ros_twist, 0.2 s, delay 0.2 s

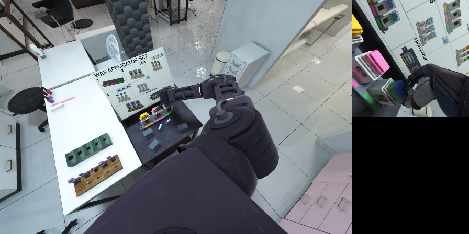R 483 -332 157, -6 -34 -94, 99 -16 -1, 28, tips 12 16 104, 20 57 105, 6 57 105, -9 36 47, -19 35 42. Base. Head -44 61. Camera 98 -49 783, 35 -34 -88, -69 -72 0

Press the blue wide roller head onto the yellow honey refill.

twist: {linear: {x: -0.097, y: 0.187, z: -0.018}, angular: {x: -0.27, y: -0.01, z: 1.02}}
gripper: {position: 0.050}
thumb: {thumb_x: -0.001, thumb_y: 0.005, thumb_z: 0.000}
index: {index_x: 0.000, index_y: 0.000, index_z: 0.000}
middle: {middle_x: -0.005, middle_y: -0.002, middle_z: 0.001}
ring: {ring_x: 0.003, ring_y: -0.005, ring_z: 0.006}
little: {little_x: 0.000, little_y: -0.005, little_z: 0.005}
cmd_vel: {linear: {x: 0.000, y: 0.000}, angular: {z: 0.00}}
head: {pan: 0.00, tilt: 0.00}
